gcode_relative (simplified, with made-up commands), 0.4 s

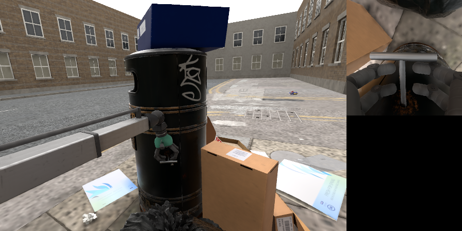R 1028 -85 503, 13 -14 -98, -47 87 -18, 23, tips 18 -20 131, 18 20 131, -18 20 130, -18 -20 131. Camera 309 -518 951, 85 46 -24, 47 -88 -4

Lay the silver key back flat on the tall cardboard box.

G91 G1 X-0.1 Y-0.9 Z0.0 A0.0 B0.0 C0.0 S16.5
M100 (thumb) 0.0 4.8 -0.1
M100 (index) 0.0 -6.6 0.6
M100 (middle) 0.0 -5.7 0.4
M100 (ring) 0.0 6.5 0.0
